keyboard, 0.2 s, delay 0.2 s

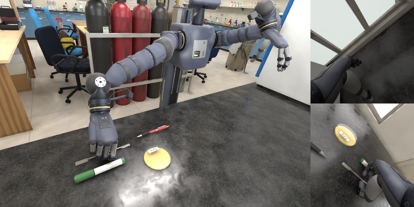R -124 411 333, -18 98 -11, 53 0 -85, 8, tips 17 30 107, 18 63 107, 6 43 74, -10 40 66, -21 39 60. L 492 166 657, 0 100 0, -52 0 85, 96, tips 15 12 123, 21 -106 124, 4 -106 125, -13 -107 122, -28 -104 102. Camera 409, 5 53 85, 100 -9 0

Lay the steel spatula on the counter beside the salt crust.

R> w1 x8 index 1 -4 0
